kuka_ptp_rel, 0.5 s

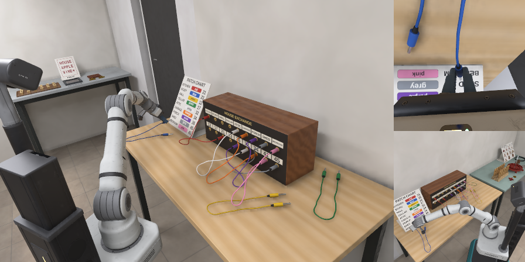R joints -28 43 66 -34 53 67, 761 261 57, 52 -23 -82, 39 92 -1, 13. Torso joints 290. Base. Camera -424 -698 682, 77 48 -43, 48 -87 -11

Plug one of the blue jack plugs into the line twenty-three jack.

PTP_REL {A1 3.60, A2 -10.32, A3 7.35, A4 2.07, A5 0.86, A6 -5.08}
GRIP(0.0)
